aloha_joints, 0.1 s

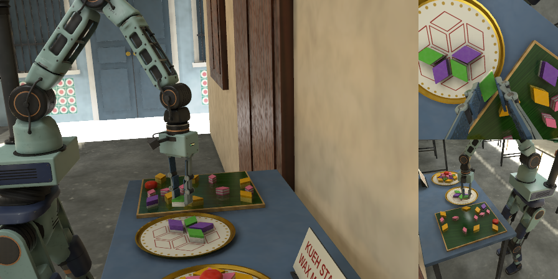R joints -1 33 -18 117 18 33 99, 443 -107 79, -1 0 -100, -78 63 0, 32. Torso joints 429. Base. Camera 489 -1303 524, 3 97 -24, 100 -5 -5
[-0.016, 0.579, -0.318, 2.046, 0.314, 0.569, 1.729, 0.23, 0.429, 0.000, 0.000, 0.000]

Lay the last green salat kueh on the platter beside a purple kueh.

[0.090, 0.588, -0.344, 2.041, 0.331, 0.571, 1.668, 0.22, 0.429, 0.000, 0.000, 0.000]
